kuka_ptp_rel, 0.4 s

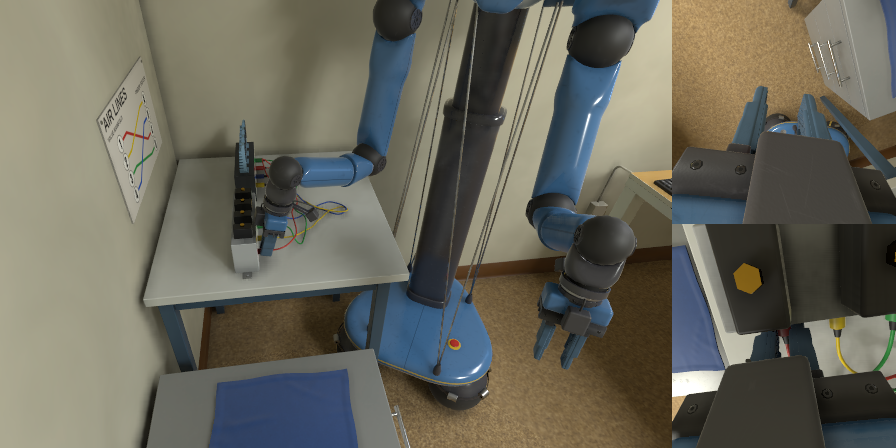R joints 19 3 109 -9 -100 35, 459 -385 48, 15 -21 -97, -83 -55 -1, 15. L joints 6 20 104 2 -109 -5, 579 261 141, 25 0 -97, -1 -100 0, 33. Torso joints 675. Base. Camera 1120 59 745, -73 -29 -62, -39 92 3

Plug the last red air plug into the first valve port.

R: PTP_REL {A1 -0.09, A2 0.04, A3 0.06, A4 -0.07, A5 -0.10, A6 0.05}
R: GRIP(32.7)
L: PTP_REL {A1 0.11, A2 0.02, A3 -0.11, A4 0.08, A5 0.06, A6 -0.07}
SET_base({forward -0.3, left 0.2, turn_left -0.01})
